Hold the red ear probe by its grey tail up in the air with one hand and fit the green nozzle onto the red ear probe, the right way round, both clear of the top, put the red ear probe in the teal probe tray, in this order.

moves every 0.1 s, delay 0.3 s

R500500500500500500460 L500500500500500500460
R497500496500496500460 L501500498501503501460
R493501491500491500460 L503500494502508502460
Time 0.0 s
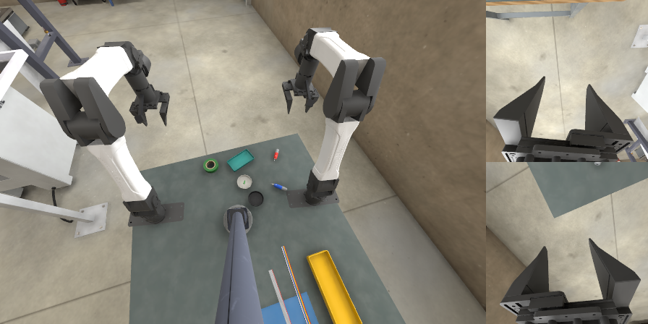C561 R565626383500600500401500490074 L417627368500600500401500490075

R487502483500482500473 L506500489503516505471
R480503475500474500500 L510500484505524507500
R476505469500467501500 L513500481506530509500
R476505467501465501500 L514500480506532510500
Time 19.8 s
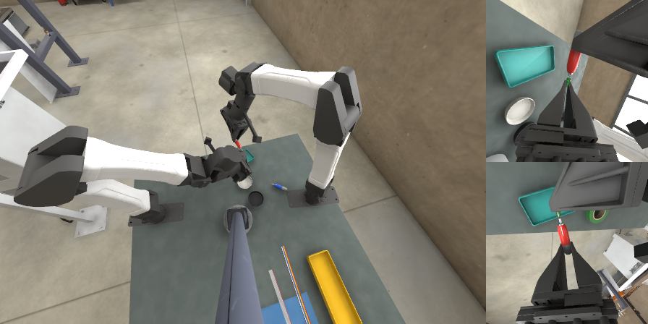C561 R497630349463593497425468442014 L509632337566559547551419529004

hold
L499500501
hold
hold
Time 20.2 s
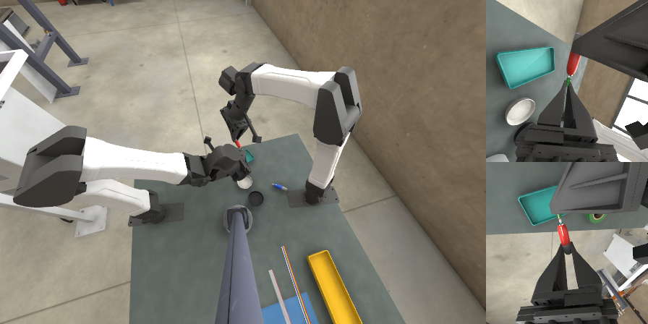C561 R496630350463593497425468442014 L508632337566559547551419529004

R504500494497500498500 L496499504501498502500
R509501488495499496500 L493498507502495503500
R518502479491499492500 L487497511503492505500
R526503471486499489500 L481496517505488507500
R533502462482499485500 L475494523508485508500
R540500454479498482500 L469493527510482508500
R543499452477498480500 L467491530512481507500
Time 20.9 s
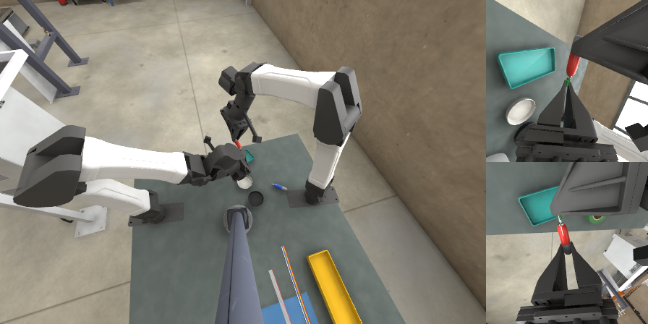C561 R497630349463593496425468442014 L507632338564561547553421530004

R545497451476498479500 L465490530513481506500
R547496449476499479500 L465490529514480504500
R550495445475499477500 L465490529515480504500
R553495442473498476500 L464490530515479504500
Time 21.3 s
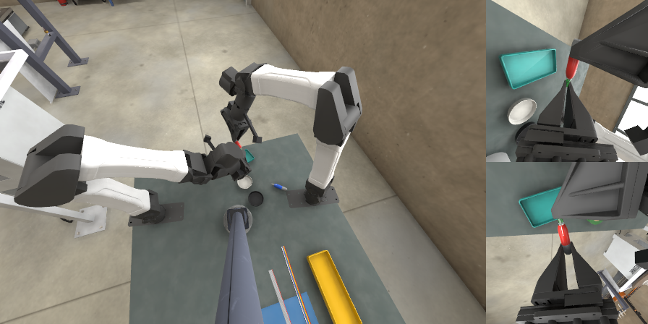C561 R497630348464593494425467442014 L506632339562562549554422531004

R554494440472498475500 L462489531515478504500
R555494440 L462489531515477504500
L461489530515477504500
R557494437471498474500 L460488531514476506500
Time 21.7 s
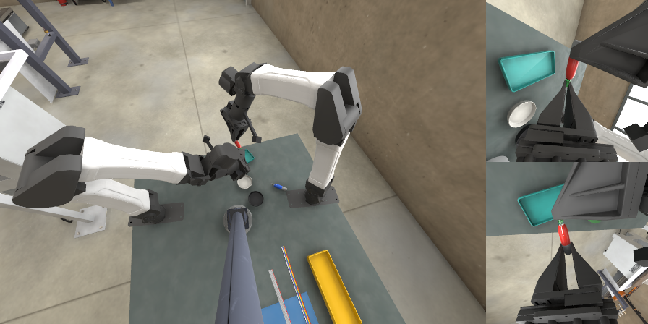C561 R497630348464593494425467442014 L506632340564558551551419528004

R559493435470498473500 L458488532512475509500
R560493435469498473500 L459488532512474510500
L460487532512475510500
hold
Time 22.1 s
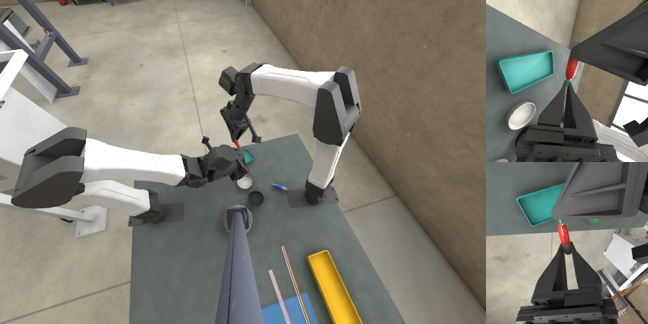C561 R497630348463593494425467442014 L505632340565556551550417527004

hold
L459486533514474508500
hold
hold
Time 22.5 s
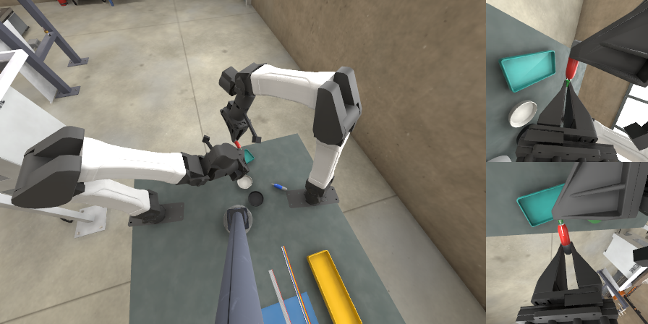C561 R497630348463593494425467443014 L506632340564559549552420529004

R541498457481498482500 L475490523510483504500
R523501477490499490500 L489493514506491501500
R511501490496499495500 L496495507503496500500
R503500498500499498500 L502497502501499499500
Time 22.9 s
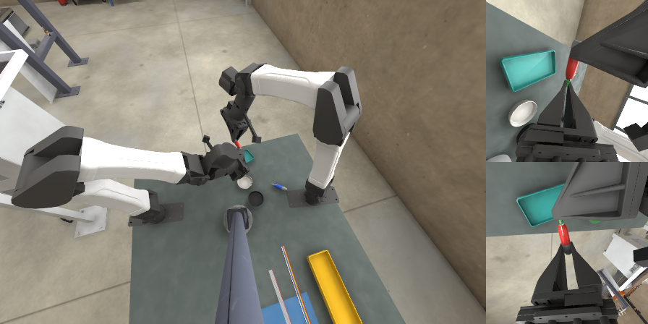C561 R497630348463593494425467442014 L506632339564560549553420529004

R498498503502500500500 L504498499500501498500
R496497505503500502500 L505498498499502498500
R495498505
hold
